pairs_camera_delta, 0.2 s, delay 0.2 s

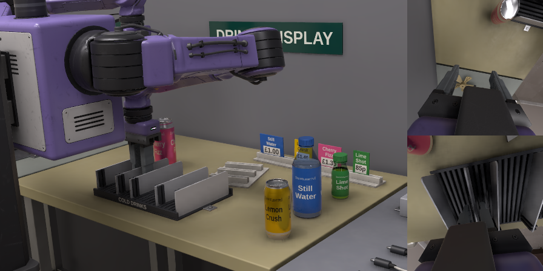R -144 81 1463, 6 96 26, 74 13 -66, 24. L -186 -179 1715, 6 96 26, -65 24 -72, 73. Base. Camera 494, -6 -97 -25

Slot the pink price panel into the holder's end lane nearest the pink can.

R: position x=+10 y=-45 z=-10 rotation rx=-0.1 ry=-1.9 rz=-0.5 | L: position x=+0 y=+0 z=+0 | base forward=+0 left=+0 turn_left=+0.0
